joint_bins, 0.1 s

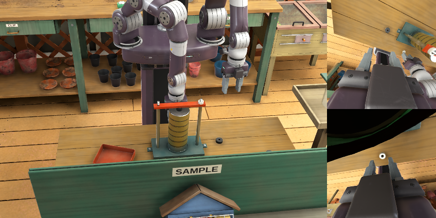R joints -41 38 47 94 11 0 29, 286 5 62, 0 0 -100, 0 -100 0, 40. L joints 7 12 22 123 2 23 1, 349 224 262, 1 -1 -100, 18 -98 2, 50. Torso joints 829. Base. Camera 1605 -217 1168, -78 10 -62, 11 99 2

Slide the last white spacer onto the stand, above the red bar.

128 128 129 128 128 128 128 107 143 131 132 129 128 120 124 137 128 128 128 128
